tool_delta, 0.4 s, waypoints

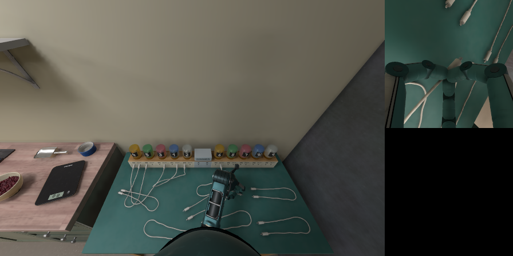R 241 740 282, 55 81 -19, 12 -30 -94, 1, tips 0 -10 137, 5 3 134, -10 6 137. Base. Head 17 43. Camera 801, 0 68 73, 100 0 0

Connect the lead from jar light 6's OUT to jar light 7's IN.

R526481500517510472499t500514490i486492488m518489484 B500500500 E499500
